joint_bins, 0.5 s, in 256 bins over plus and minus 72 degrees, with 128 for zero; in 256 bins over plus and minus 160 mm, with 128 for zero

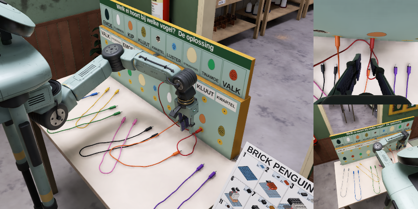R joints -15 105 85 98 -97 -92 -87, 679 -296 97, 15 1 -99, 6 -100 0, 26. Torso joints 603. Base. Camera -58 -990 922, 52 63 -58, 77 -64 0

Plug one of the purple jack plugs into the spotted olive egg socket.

155 126 134 116 127 128 110 55 127 128 128 128
